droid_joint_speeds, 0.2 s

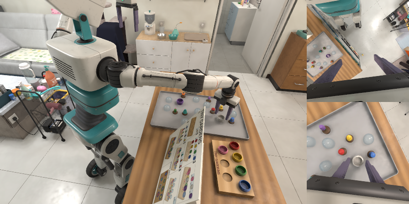R joints 90 63 -115 52 -73 63 -6, 516 -595 53, 14 -1 -99, -13 -99 -1, 61. L joints 144 15 -114 72 140 -101 51, 432 89 468, 0 0 -100, 0 100 0, 128. Torso joints 390. Base. Camera -345 -760 781, 60 50 -63, 64 -77 0

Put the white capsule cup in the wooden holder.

[-0.21, -0.08, 0.03, -0.14, 0.09, -0.14, -0.08, 0.52, 0.00, 0.00, 0.00, 0.00, 0.00, 0.00, 0.00, 0.00, 0.000, 0.000, 0.000, 0.00]
